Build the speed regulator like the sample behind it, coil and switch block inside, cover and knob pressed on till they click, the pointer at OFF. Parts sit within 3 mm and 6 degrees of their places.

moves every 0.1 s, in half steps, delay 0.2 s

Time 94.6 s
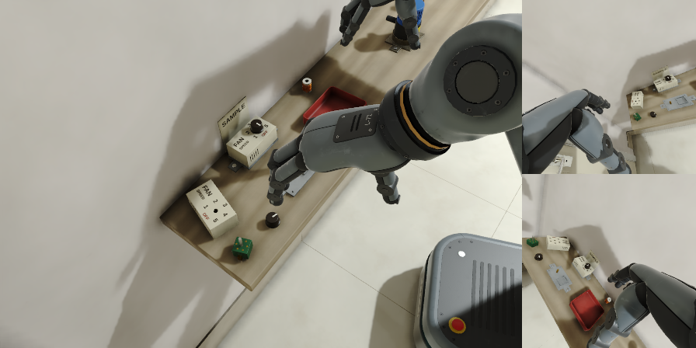C555 R541624405501600500404501530096t517487622i529606624m506607625r482607621e609595473 L511601316499600500595501469096t517513622i529394623m506393625r482393621e577611252

hold
B505500505
B517500519
L497502499 B532501537
R488506499 B545502552
R487506496 L487508496 B552503559
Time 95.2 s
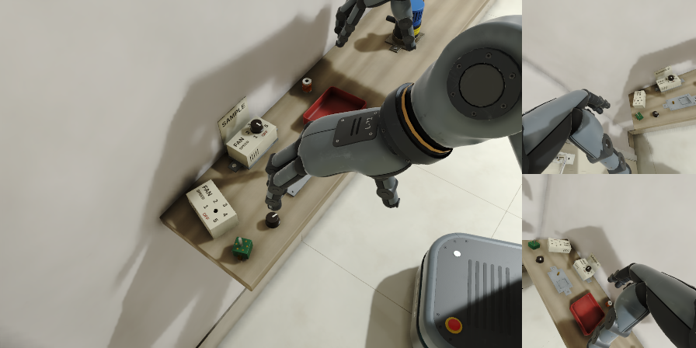C555 R534624401500600499403500525096t517487622i529606624m506607625r482607621e597595473 L509600310498600500597502474096t517513622i529394623m506393625r482393621e576611250

B552503558
B547502552
B537502539
B522501524
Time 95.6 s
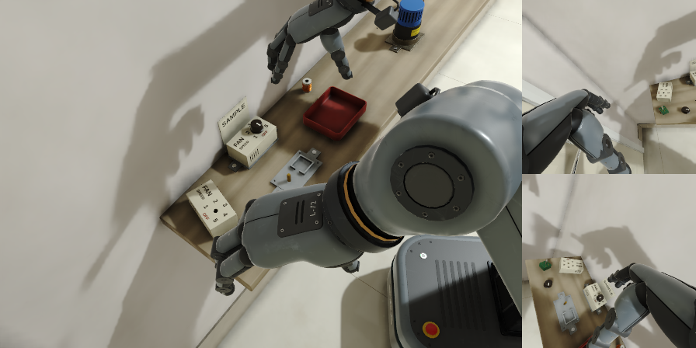C555 R504625383501600500400501507096t517487622i529606623m506607625r482607621e556595465 L495602289500600500600500492096t517513622i529394623m506393625r482393621e574612243

L506496504
R509496504 L507496505
hold
hold
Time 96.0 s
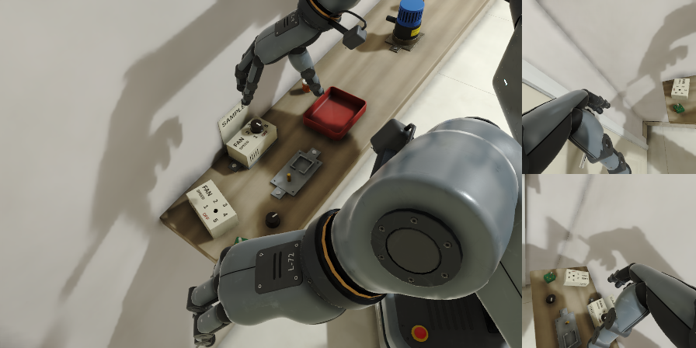C555 R498625377501600500400501503096t517487622i529606623m506607625r482607621e545595462 L493602283500600500600500496096t517513622i529394623m506393625r482393621e574612241

L495502498
hold
hold
hold
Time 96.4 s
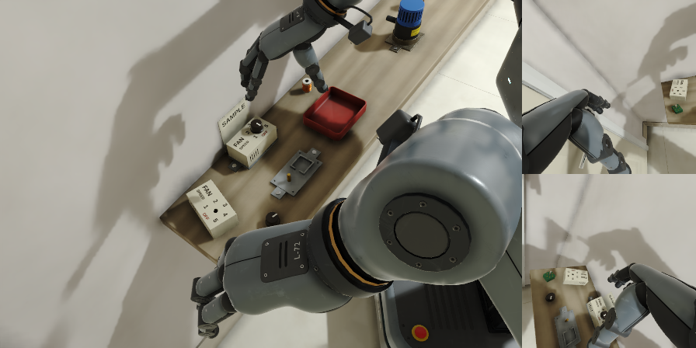C555 R499625378501600500400501503096t517487622i529606623m506607625r482607621e546595463 L493601285499600500600501496096t517513622i529394623m506393625r482393621e574611241

hold
hold
hold
Lr500505501
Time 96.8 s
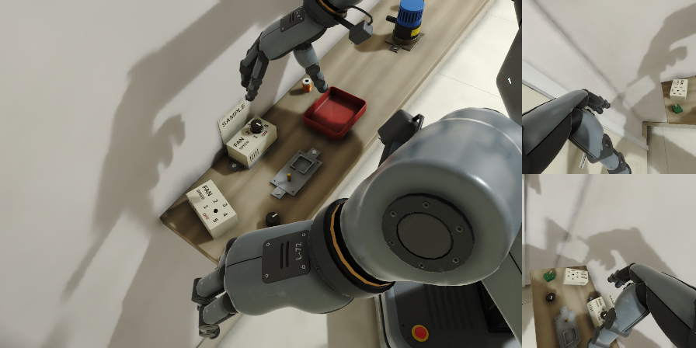C555 R499624378501600500400501503096t517487622i529606623m506607625r482607621e546595463 L493601284499600500600501496096t517513622i529394623m506393625r482393621e574611241

Lr502527499
Lr505559479
Lr504559453
Lr502536449
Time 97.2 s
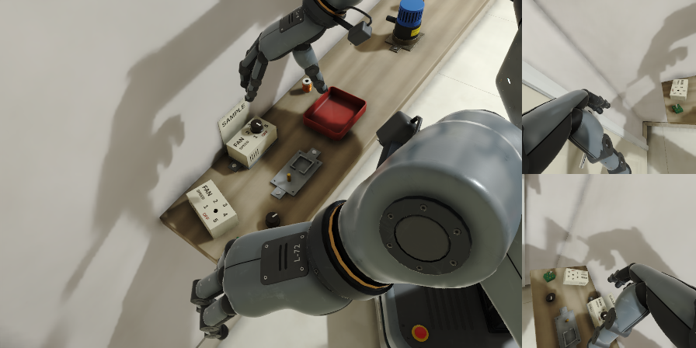C555 R499624378501600500400501503096t517487622i529606623m506607625r482607621e546595463 L493601284499600500600501496096t517513622i529394623m506393625r485424619e574611241

hold
hold
Lr500500496
hold
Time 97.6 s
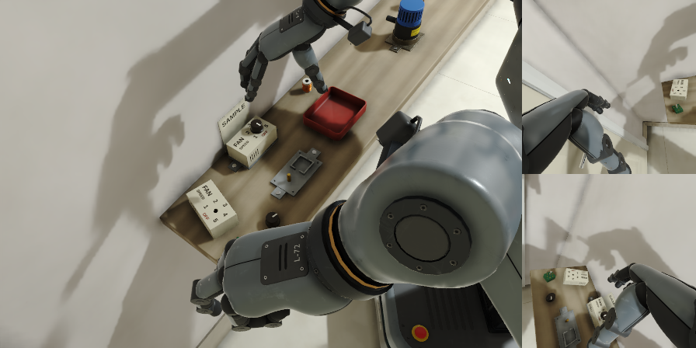C555 R499624378501600500400501503096t517487622i529606623m506607625r482607621e546595463 L493601284499600500600501496096t517513622i529394623m506393625r487460569e574611241

Rr500495501
Rr502473499
Rr505441478
Rr504441453
Rr502465448
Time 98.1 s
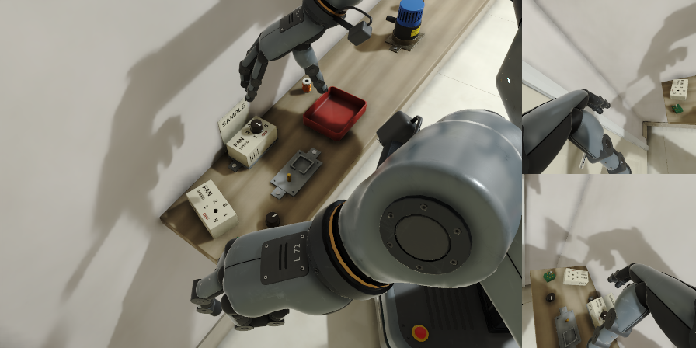C555 R499624378501600500400501503096t517487622i529606623m506607625r483598622e546595463 L493601284499600500600501496096t517513622i529394623m506393625r487460567e574611241

hold
Rr500499491
Rr500500497
R501502506500504500500t500504501i500496501m500496500
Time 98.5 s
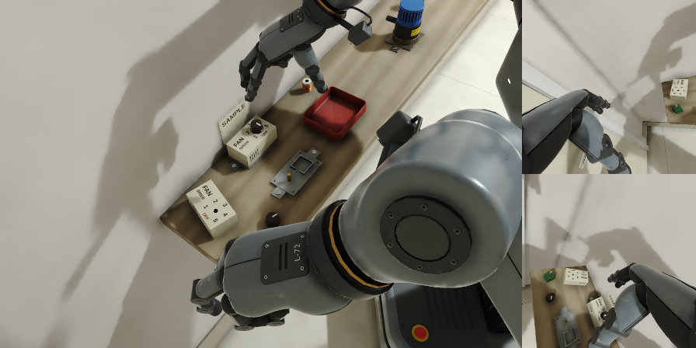C555 R499624378501600500400501503096t517487622i529606623m506607625r487541568e546595463 L493601284499600500600501496096t517513622i529394623m506393625r487460567e574611241

R505510518498510501500t500510502i499491501m500490500
R508522534496520500500t500511501i499489501m500488500
R511532553494534501500t500512501i499488500m500488500
R512538563492546502500t500512500i499488500m500488500
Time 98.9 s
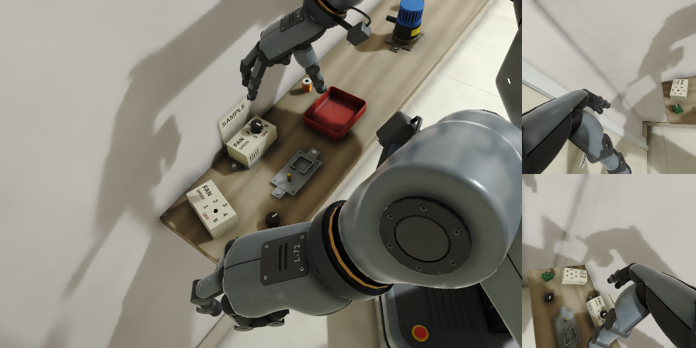C555 R500626381500600499400500509090t517494623i528599625m506600625r487540567e548596465 L493601284499600500600501496096t517513622i529394623m506393625r487460567e574611241

R515542569490554503500t500512500i499489500m500488500
R516542566491556505500t500512500i499488500m500488500
R514540562494556505500t500502500i500499500m500499500
R513540561494558505500t500511499i500495499m500495499r500500498
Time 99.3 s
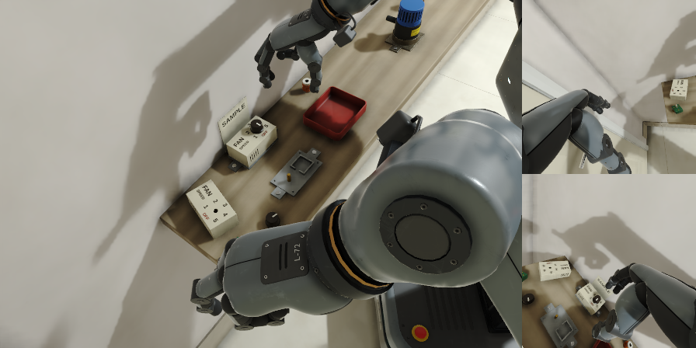C555 R502635394497600492410501543060t517508624i527584625m506585625r487540567e555598472 L493601284499600500600501496096t517513622i529394623m506393625r487460567e574611241

R514538558492558506500t500501500i500497500m500496500r500499500e517494511
R515538555493558508500t500503500e517476511
R513538556496558509500t500506500i500497500m500497500r500500501e513474507
R514538554496556509500t501519497i499491499m500492498r500501498e507480501
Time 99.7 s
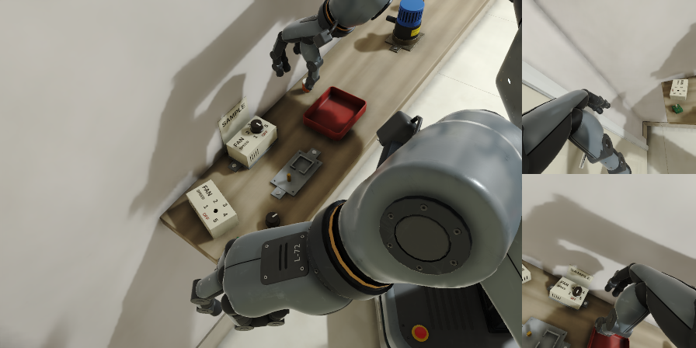C555 R505642406490599490432501573047t517516623i527579624m506580624r487540566e558599475 L493601284499600500600501496096t517513622i529394623m506393625r487460567e574611241

R514538554496556509500t500501500i500499500m500499500r500501500e507480501
R512540554497558508500t500494500i500502500e501484497
R512544554498558510500t499490501m500504501e499492498
R513546556501558511500e496498497
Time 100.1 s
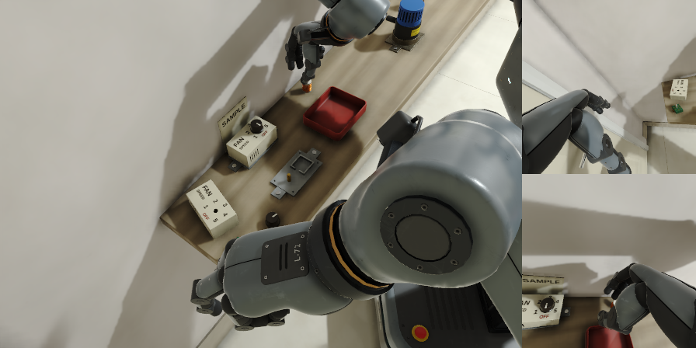C555 R507651418479598493470500595031t517526622i526573624m506574623r487541565e561593477 L493601284499600500600501496096t517513622i529394623m506393625r487460567e574611241

R513550556500556509500e496506497
R512550554500552509500e500504500
R511550548502544508500e496510497
R508542537503534505500
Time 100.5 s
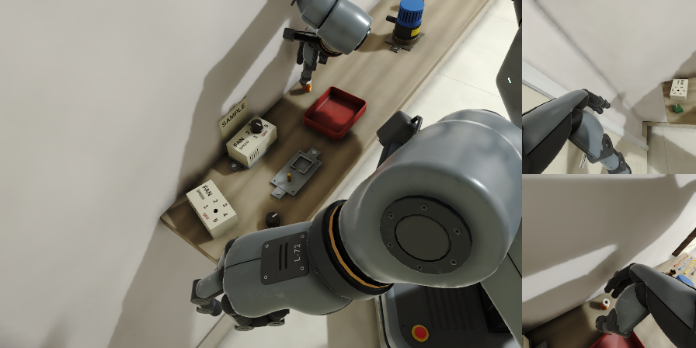C555 R510662432471595505518500598044t517517623i526577624m506578624r487541567e561593477 L493601284499600500600501496096t517513622i529394623m506393625r487460567e574611241

R506534520502522504500
R503524510501514502500
hold
hold
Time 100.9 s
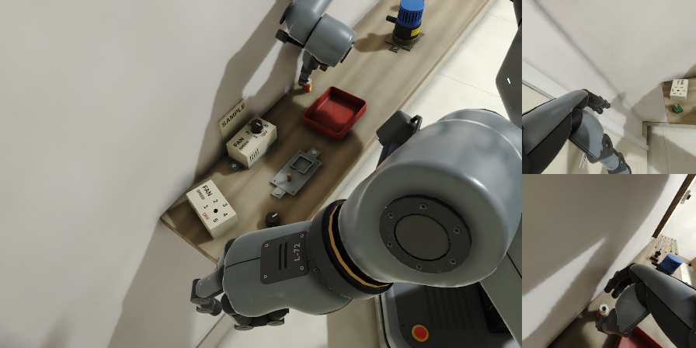C555 R512671439469594513540500592044t517516623i526577624m506578624r487541567e560596476 L493601284499600500600501496096t517513622i529394623m506393625r487460567e574611241

hold
hold
R500500500
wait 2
R500510500t500505500i500496500m500496500 L497512511t500496501i500504501m500504500
R498520501t500506500m500495500 L492526524t500490502i499509501m500510500
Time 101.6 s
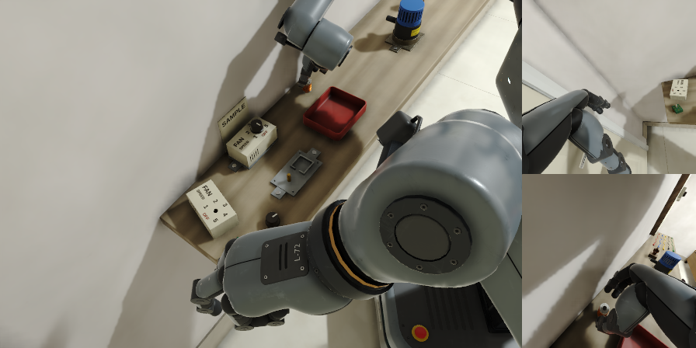C555 R511672439469594514541500591044t517516623i526577624m506578624r487541567e560597476 L493601284499600500600501496096t517513622i529394623m506393625r487460567e574611241

R496528502500502500500i500495500m500495500 L484544540t500489501i499511501m500512500
R498528501t500504500i500496500m500495500 L479556551t500488501i499512500m500512500
R500522500t500504500i500496500m500495500 L477566561t500488500i499512500m500512500
R501514502i500496500m500495500 L476570564500502500500t500488500i499511500m500512500
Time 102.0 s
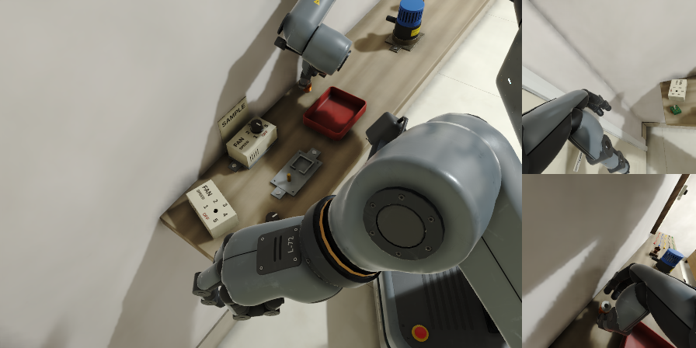C555 R511676439469594514542500591034t517522623i526573624m506573624r487541567e558599475 L491608291499600500600501496082t517503624i528405625m506404625r487460567e572614242

R501508502t500504500i500496500m500495500 L477568566t500496500i500501500m500502500
Rt500504500i500496500m500495500 L477570566t500486499i500506500m500507499r500500498
Rt500504500i500496500m500495500 L475570565t500497500i500503500m500503500r500499500
Rt500504500i500496500m500495500 L475570565t500492500i500505500m500505500r500500499
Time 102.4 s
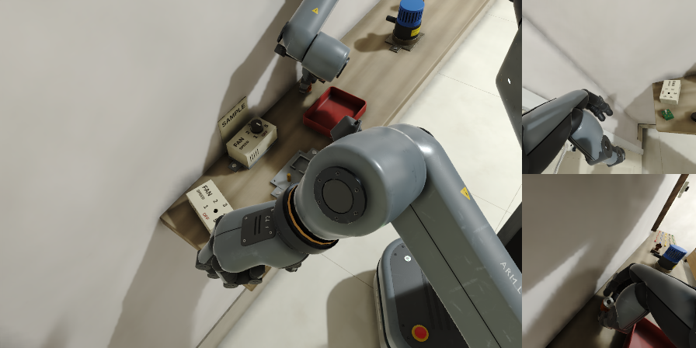C555 R511679440469594514542500591025t517526624i525568624m506566624r487541567e558600475 L486623305500600500600500495061t517492624i527414625m506414625r487460567e565619246

Rt500504500i500496500m500495500 L476570564t500503500i500501500m500501500r500500501
Rt500504500i500496500m500495500 L477566561501502502500
Rt500499500i500496500m500501500 L480558553
Ri500496500m500501499 L484548544
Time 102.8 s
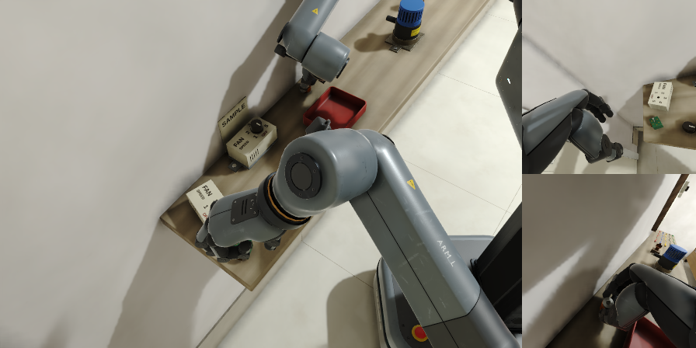C555 R511679440469594514542500591016t517530624i525563624m506561625r487541567e558600475 L480638319500600500600500495051t517486624i527419625m506419624r487460566e558626253

Rt500507498i500498499m500496498 L490536532
Rt502520494i500494497m500490496r500500498 L493524522
R500498500t502521494i500494498m500490497r500500497 L497512511
R499492498t502522493i499491497m500489496
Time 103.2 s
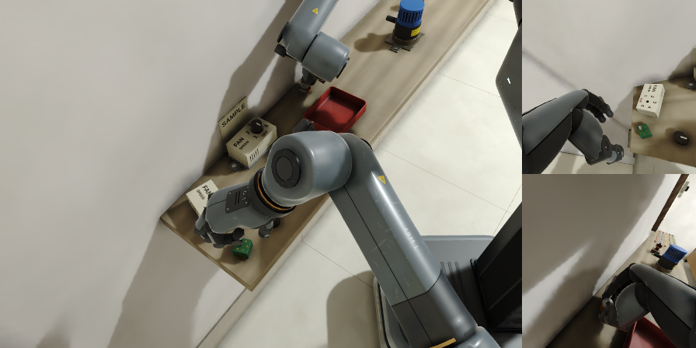C555 R511679440469594514542500591016t517529624i525560625m506561624r487541567e558600475 L477647327499600500600501494053t517488623i527419625m506418624r487460567e555630257

R500480496500496500500t502522492i499490497m500488495r500500497
R499470489500490500500i499489496m500487494r500500497
R494462471500478500500
R491460448500466500500r500500497
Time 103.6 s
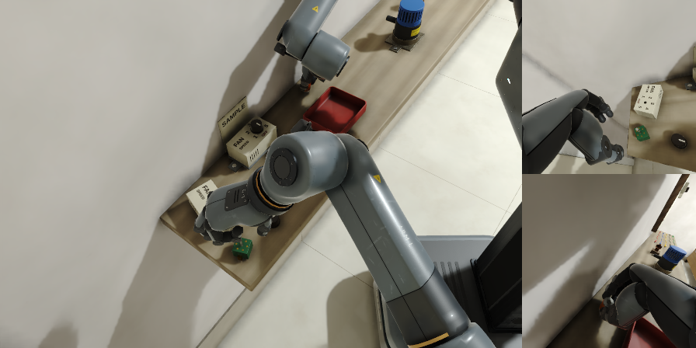C555 R511676439469594513540500592012t517533623i525560624m506561625r487541563e559598476 L477649328499600500600501494053t517488623i527419625m506418624r487460567e554630258

R487466430500456500500
R485474422500448500500
R484478421501444502500i499491497r500501497
R486484424501444502500
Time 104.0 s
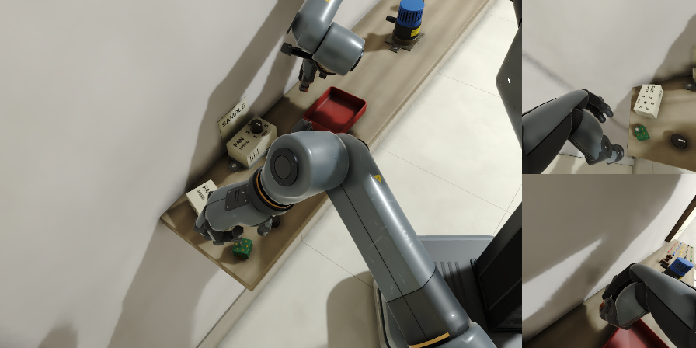C555 R509669429467594506518500598011t517533623i525560624m506561625r487541560e557596474 L477649328499600500600501494053t517488623i527419625m506418624r487460567e554630258

R487488426500446500500
R485490427500446500500
R484494425500444500500r500501499
R485496427498444501500t503524491i499489496m500485493
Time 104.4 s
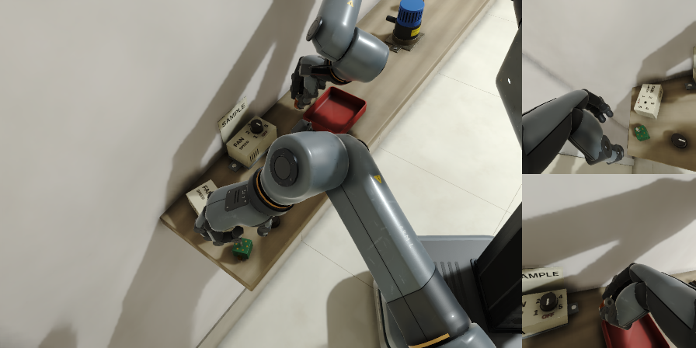C555 R506665409467594491471500596011t517533623i525560624m506561625r487542557e552593469 L477649328499600500600501494053t517488623i527419625m506418624r487460567e554630258

R484496425498444501500t503527489i499488495m500483491
R483500423500444500500t504530488i499486495m500482491
R482504421500448500500
R482508421498450501500t504530487i499487495
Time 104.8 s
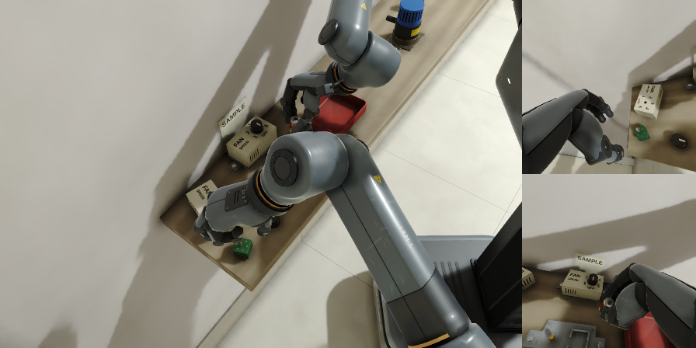C555 R503665395473594479438500578011t517533623i525560624m506560625r486543556e550592466 L477649328499600500600501494053t517488623i527419625m506418624r487460567e554630258

R485516431497460499500
R488522446499470498500
R493524468500480500500
R497522486498488501500e495504496
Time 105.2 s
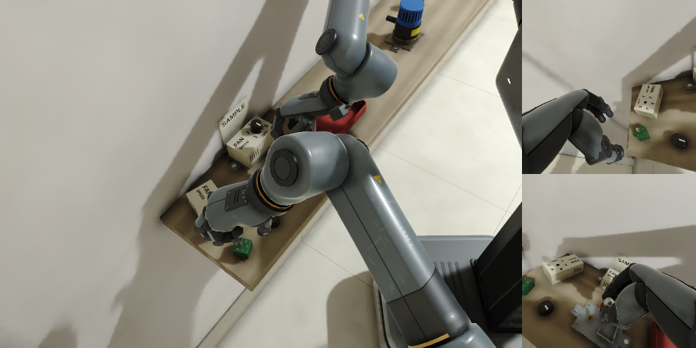C555 R499667376484594470413500549011t517533623i525560624m506560625r486543556e545594461 L477649328499600500600501494053t517488623i527419625m506418624r487460567e554630258

R499514498t503526489i499488495m500483491
Rt502520493i499491497m500486493
R500502500500500500500
R500500500i499492497
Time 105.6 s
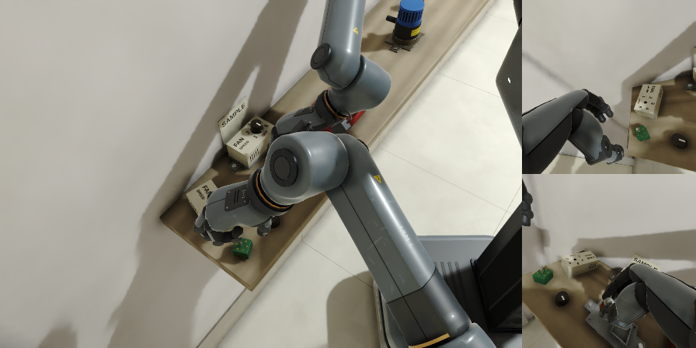C555 R499671373486594469409500542011t517533623i525560624m506560625r486543556e544595460 L477649328499600500600501494053t517488623i527419625m506418624r487460567e554630258

hold
hold
hold
R499498498510502497500 L500508500500512500500
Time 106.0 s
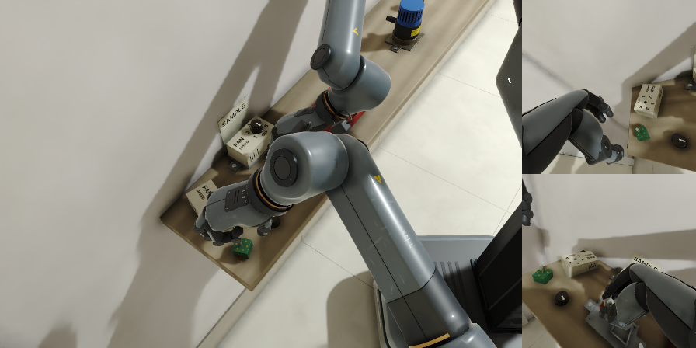C555 R499671373486594469409500542011t517532623i525560624m506560625r486543556e544595460 L477649328499600500600501494053t517488623i527419625m506418624r487460567e554630258

R498498496520502494500 L499516498500526500500
R497500495523500493500 L501520497500534500500
R498500496521502494500 L501518497500536500500
L500518500500536500500
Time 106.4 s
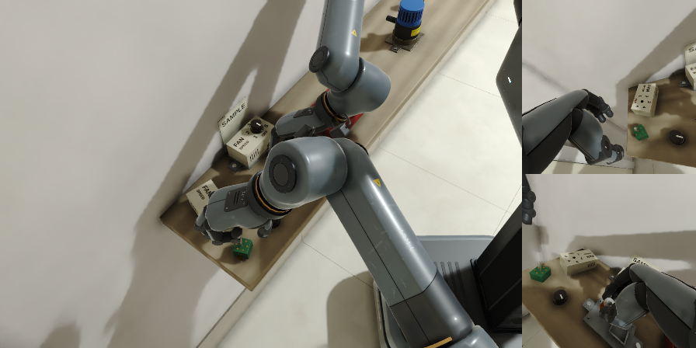C555 R498671373487596476410499543011t517532623i525560624m506560625r486543556e542594457 L477651329499600500599501485053t517488623i527419625m506418624r487460567e556630256

R501500502504500500500 L501518502502536499500
L501518502502538499500
L500518500500536500500
L499516498500530500500
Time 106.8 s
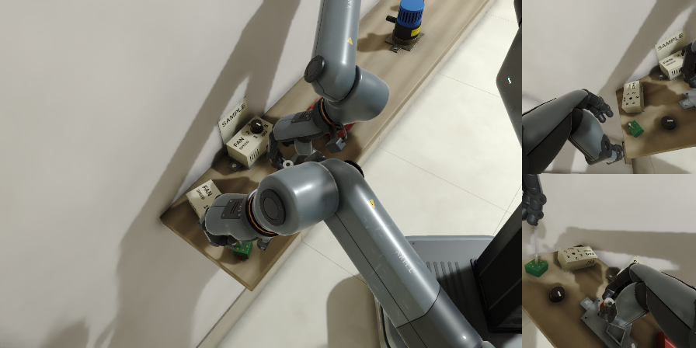C555 R498671373490598486410497543011t517532623i525560624m506560625r486543556e539594452 L477655328500600500589500455053t517488623i527419625m506418624r487460567e560630253

L500514500500524500500
L500508500500514500500
L500504500
hold
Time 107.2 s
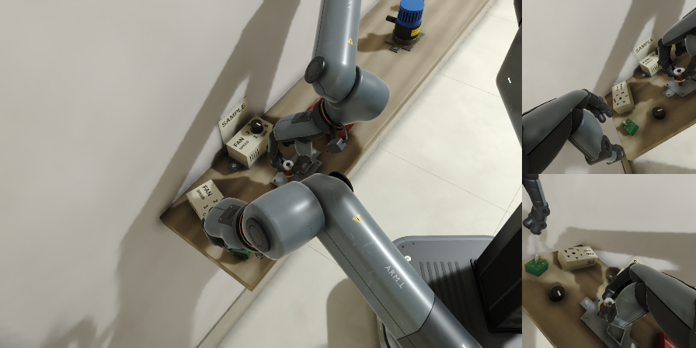C555 R498671373490598486410497543011t517532623i525560624m506560625r486543556e539594452 L477659328499600500578500437053t517488623i527419625m506418624r487460567e560630253

hold
R500502500
R500504500
R500506500
R500506500
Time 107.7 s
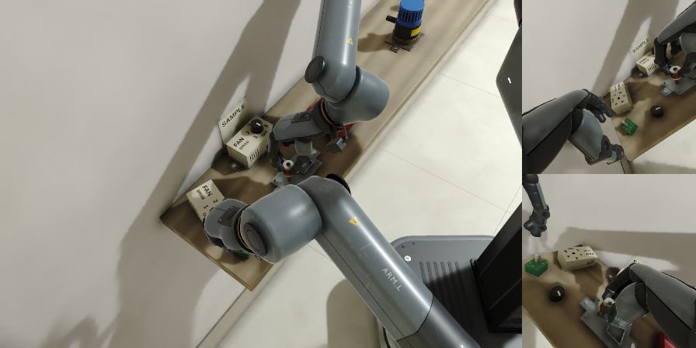C555 R498671373490598486410497543011t517532623i525560624m506560625r486543556e539594452 L477659328500600500578500437053t517488623i527419625m506418624r487460567e560630253

R500506500
R500508500m500485492
R500510500
R502514499
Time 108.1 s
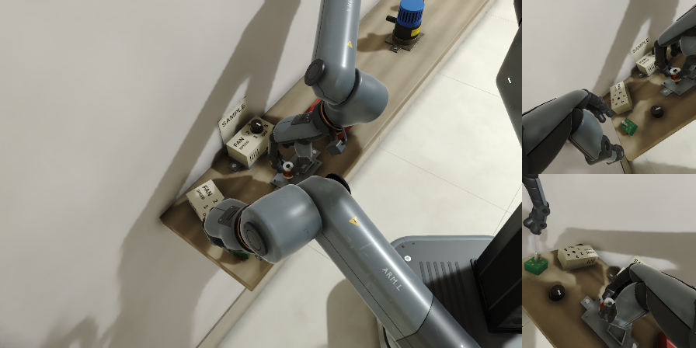C555 R498673373490598486410497543011t517532623i525560624m506560625r486543556e539594452 L477659328500600500578500437053t517488623i527419625m506418624r487460567e560630253

R502516499
R500514500
R501512502
R501510502
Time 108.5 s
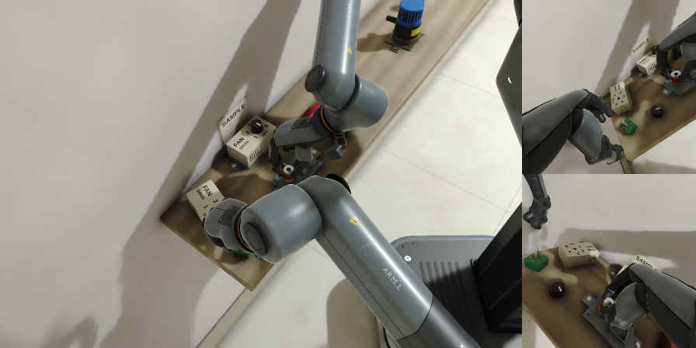C555 R498676373490598486410497543011t517532623i525560624m506560624r486543556e539596451 L477659328500600500578500437053t517488623i527419625m506418624r487460567e560630253

R500506500
hold
hold
Rt500516495i500495499m500489495
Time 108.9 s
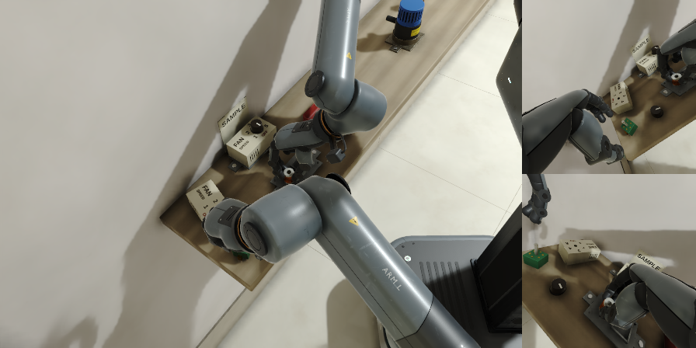C555 R498678373490598486410497543011t517532624i525560624m506560624r486543556e538597451 L477659328500600500578500437053t517488623i527419625m506418624r487460567e560630253

R500498500t500505499i500498500m500496499
Rt500499500i500501500m500501500
Rt500499500
Rt500499499i500502499m500502499
R500498500t500498500i500503500m500502500
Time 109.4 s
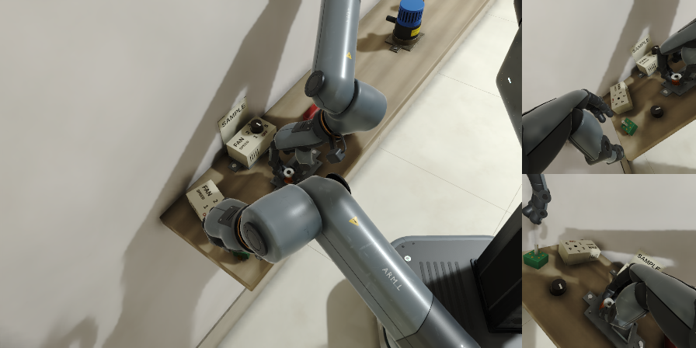C555 R498678373490598486410497543014t517530624i525561624m506561625r486543556e538597451 L477659328500600500578500437053t517488623i527419625m506418624r487460567e560630253

R500496500t500495500i501506500m500506500r500499502
R500492500t500489500i501512501m500511500r500499505
R501480502t500486500i502516501m500515500r500497506
R501468502t500483500i502518501m500517500r500498506 L501500502501500502500
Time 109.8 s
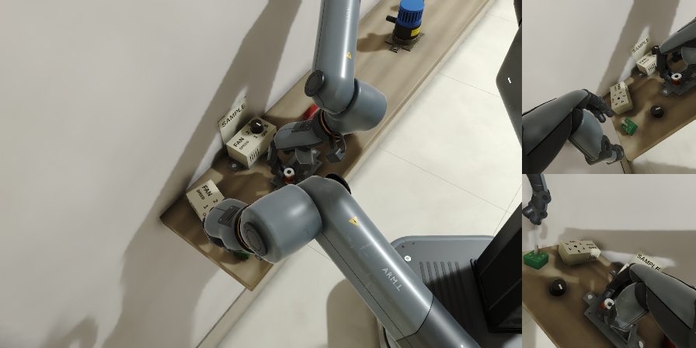C555 R498677373490598486410497543020t517528624i525564624m506564625r486542556e538597451 L477659328500600500578500437053t517488623i527419625m506418624r487460567e560630253

R505464509502498499500t500483500i502519500m500518500r500499505 L498508510502492504500
R509464518504494498500t500486500m500514500r500500504 L494516519505482504500
R518468540504486498500 L494524523505474506500
R527472562504480495500 L494528523505468511500
